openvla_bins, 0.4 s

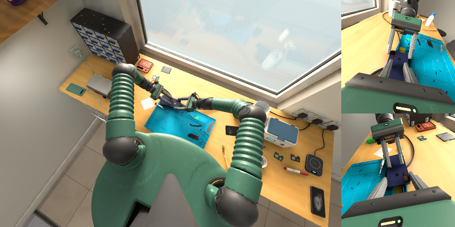R 54 -73 984, -75 -4 66, 35 -87 35, 73. L -5 -96 983, 78 48 41, -35 87 -35, 35. Camera 921, 0 -36 -93

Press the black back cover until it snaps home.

128 128 128 128 128 128 165 128 131 136 128 128 128 81
